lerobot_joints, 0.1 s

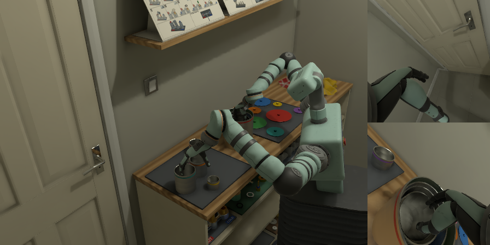R joints 130 82 -112 133 -136 97 -104, 453 -260 163, -8 -4 -100, 86 -51 -4, 44, tips 12 15 105, 20 72 105, 5 72 105. L joints 119 104 -74 100 123 -119 95, 472 466 365, 0 0 -100, -80 -61 0, 81, tips 13 10 103, 18 -89 104, 3 -90 105. Torso joints 186. Base. Camera 119 1462 1168, 31 -81 -50, -94 -33 -6
{"right_j1.pos": 129.7, "right_j2.pos": 81.9, "right_j3.pos": -112.0, "right_j4.pos": 133.1, "right_j5.pos": -135.5, "right_j6.pos": 97.0, "right_j7.pos": -103.8, "right_grip.pos": 55, "right_thumb_x.pos": 12.3, "right_thumb_y.pos": 15.1, "right_thumb_z.pos": 104.6, "right_index_x.pos": 20.1, "right_index_y.pos": 72.1, "right_index_z.pos": 105.4, "right_middle_x.pos": 5.3, "right_middle_y.pos": 72.2, "right_middle_z.pos": 105.1, "left_j1.pos": 118.9, "left_j2.pos": 104.0, "left_j3.pos": -74.4, "left_j4.pos": 99.5, "left_j5.pos": 122.7, "left_j6.pos": -119.4, "left_j7.pos": 95.3, "left_grip.pos": 100, "left_thumb_x.pos": 12.7, "left_thumb_y.pos": 10.3, "left_thumb_z.pos": 103.3, "left_index_x.pos": 17.8, "left_index_y.pos": -89.0, "left_index_z.pos": 104.3, "left_middle_x.pos": 3.4, "left_middle_y.pos": -89.5, "left_middle_z.pos": 105.2, "t1.pos": 186.3, "forward.pos": 0.0, "left.pos": 0.0, "turn_left.pos": 0.0}

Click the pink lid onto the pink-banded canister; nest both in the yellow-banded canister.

{"right_j1.pos": 135.4, "right_j2.pos": 84.0, "right_j3.pos": -110.4, "right_j4.pos": 130.4, "right_j5.pos": -130.7, "right_j6.pos": 101.2, "right_j7.pos": -111.6, "right_grip.pos": 49, "right_thumb_x.pos": 12.3, "right_thumb_y.pos": 17.1, "right_thumb_z.pos": 104.6, "right_index_x.pos": 20.1, "right_index_y.pos": 73.1, "right_index_z.pos": 105.4, "right_middle_x.pos": 5.3, "right_middle_y.pos": 71.2, "right_middle_z.pos": 105.1, "left_j1.pos": 118.9, "left_j2.pos": 104.0, "left_j3.pos": -74.5, "left_j4.pos": 99.5, "left_j5.pos": 122.7, "left_j6.pos": -119.4, "left_j7.pos": 95.3, "left_grip.pos": 100, "left_thumb_x.pos": 12.7, "left_thumb_y.pos": 10.3, "left_thumb_z.pos": 103.3, "left_index_x.pos": 17.8, "left_index_y.pos": -89.0, "left_index_z.pos": 104.3, "left_middle_x.pos": 3.4, "left_middle_y.pos": -89.5, "left_middle_z.pos": 105.2, "t1.pos": 186.3, "forward.pos": 0.0, "left.pos": -0.1, "turn_left.pos": 0.0}
